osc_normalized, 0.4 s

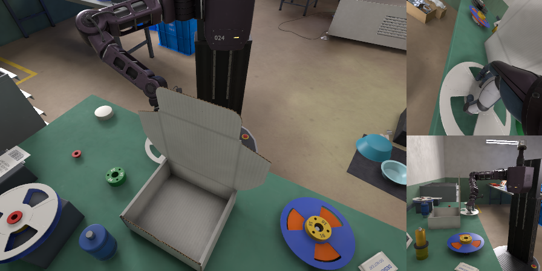R 433 -179 24, 0 0 -100, 84 54 0, 23, tips 13 14 91, 14 63 92, 5 37 62, -8 34 55, -18 32 50. Base. Camera 937 -85 617, -67 -1 -74, 0 100 -1

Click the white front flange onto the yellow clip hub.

[0.000, 0.001, 0.033, 0.000, 0.000, 0.000, 0.50, 0.000, 0.000, 0.000, -0.003, -0.007, 0.000, 0.000, 0.000, -0.017, 0.000, -0.001, -0.015, 0.000, 0.001, -0.015, 0.000, 0.000, 0.000]
